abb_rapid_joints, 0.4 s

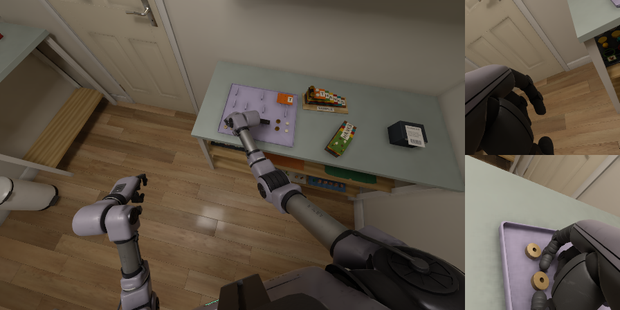R joints 35 -8 52 7 -52 -23, 661 -155 2, 0 0 -100, 92 39 0, 15, tips 15 26 109, 23 67 110, 5 44 75, -11 40 66, -27 38 60. L joints -7 17 133 17 -87 4, 410 299 146, 0 0 -100, -99 15 0, 15, tips 15 -25 109, 23 -67 109, 5 -43 74, -11 -40 66, -27 -38 59. Torso joints 557. Base. Head -17 69. Camera 213 -16 784, 35 -11 -93, -29 -96 0
T_ROB_R: MoveAbsJ [35.0,-7.6,51.8,7.5,-52.3,-23.2], vmax, fine, tool0;
T_ROB_R: g_MoveTo 14.8;
T_ROB_R: Set_thumb [15.5,25.7,108.5];
T_ROB_R: Set_index [22.7,67.2,109.7];
T_ROB_R: Set_middle [5.0,43.8,74.5];
T_ROB_R: Set_ring [-11.3,40.0,66.3];
T_ROB_R: Set_little [-27.1,37.7,59.9];
T_ROB_L: MoveAbsJ [-7.1,17.0,133.2,17.4,-87.3,4.4], vmax, fine, tool0;
T_ROB_L: g_MoveTo 15.1;
T_ROB_L: Set_thumb [15.2,-25.2,108.6];
T_ROB_L: Set_index [22.8,-67.3,109.3];
T_ROB_L: Set_middle [5.0,-43.3,73.9];
T_ROB_L: Set_ring [-11.3,-40.1,65.8];
T_ROB_L: Set_little [-27.1,-37.7,59.2];
Set_torso [557.3];
Set_base [0.0,0.0,0.0];
Set_head [-17.1,68.8];

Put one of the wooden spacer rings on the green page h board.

T_ROB_R: MoveAbsJ [35.0,-7.6,51.8,7.5,-52.1,-23.2], vmax, fine, tool0;
T_ROB_R: g_MoveTo 5.9;
T_ROB_R: Set_thumb [15.5,31.6,108.5];
T_ROB_R: Set_index [22.5,60.3,109.7];
T_ROB_R: Set_middle [5.0,43.0,74.1];
T_ROB_R: Set_ring [-11.3,39.8,66.7];
T_ROB_R: Set_little [-27.1,37.7,60.1];
T_ROB_L: g_MoveTo 15.2;
T_ROB_L: Set_thumb [15.1,-25.3,108.6];
T_ROB_L: Set_index [23.3,-67.3,109.3];
T_ROB_L: Set_middle [5.0,-43.3,74.1];
T_ROB_L: Set_ring [-11.4,-40.0,65.6];
T_ROB_L: Set_little [-27.3,-37.4,59.1];
Set_base [0.3,0.0,0.0];
Set_head [-17.0,68.8];
